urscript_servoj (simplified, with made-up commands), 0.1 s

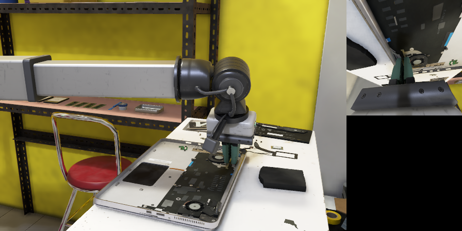R joints -61 91 246 269 16 -88 101, 418 955 29, -21 19 -96, -65 -76 0, 5. Camera 1028 590 324, -90 33 -28, 35 94 1
servoj([-1.0586, 1.5964, 0.246, 0.269, 0.2809, -1.5361, 1.7659])
rq_move(243)

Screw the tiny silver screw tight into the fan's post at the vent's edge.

servoj([-1.0582, 1.5967, 0.246, 0.269, 0.2801, -1.5371, 1.7665])
rq_move(232)
